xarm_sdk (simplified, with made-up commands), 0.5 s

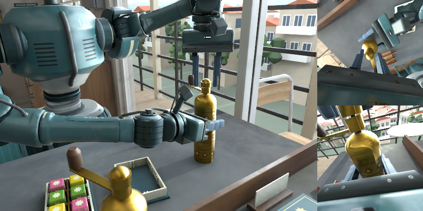R 481 231 109, -7 97 -21, 100 7 1, 54. L 482 211 220, -1 1 -100, -71 -70 0, 34. Base. Camera 879 -215 382, -76 54 -36, 59 80 -4
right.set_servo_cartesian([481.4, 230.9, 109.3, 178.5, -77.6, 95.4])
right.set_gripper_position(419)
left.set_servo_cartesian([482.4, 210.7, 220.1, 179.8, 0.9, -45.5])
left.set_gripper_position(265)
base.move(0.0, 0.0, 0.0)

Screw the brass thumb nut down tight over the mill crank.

right.set_servo_cartesian([481.0, 230.9, 109.1, 177.9, -77.6, 96.0])
right.set_gripper_position(322)
left.set_servo_cartesian([482.4, 211.5, 220.2, 180.3, 0.6, 22.4])
base.move(-0.1, 0.1, 0.0)
